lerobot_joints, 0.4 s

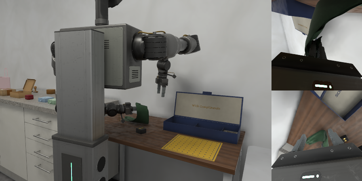R joints 98 19 -105 85 -70 5 28, 606 -134 227, 13 11 -99, -77 -62 -17, 75. L joints 17 23 -56 96 3 3 21, 516 -17 123, 62 -79 1, 78 61 10, 7. Torso joints 800. Base. Camera -773 -544 420, 91 40 -12, 41 -91 2
{"right_j1.pos": 98.2, "right_j2.pos": 19.0, "right_j3.pos": -105.1, "right_j4.pos": 84.8, "right_j5.pos": -69.5, "right_j6.pos": 4.6, "right_j7.pos": 27.9, "right_grip.pos": 68, "left_j1.pos": 16.7, "left_j2.pos": 22.7, "left_j3.pos": -56.0, "left_j4.pos": 95.5, "left_j5.pos": 2.7, "left_j6.pos": 3.0, "left_j7.pos": 21.0, "left_grip.pos": 6, "t1.pos": 799.9, "forward.pos": 0.0, "left.pos": 0.0, "turn_left.pos": 0.0}

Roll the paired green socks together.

{"right_j1.pos": 98.2, "right_j2.pos": 19.0, "right_j3.pos": -105.1, "right_j4.pos": 84.8, "right_j5.pos": -69.5, "right_j6.pos": 4.6, "right_j7.pos": 27.9, "right_grip.pos": 68, "left_j1.pos": 11.6, "left_j2.pos": 18.9, "left_j3.pos": -46.3, "left_j4.pos": 95.8, "left_j5.pos": -4.8, "left_j6.pos": 2.2, "left_j7.pos": 64.9, "left_grip.pos": 5, "t1.pos": 800.1, "forward.pos": 0.0, "left.pos": 0.0, "turn_left.pos": 0.0}
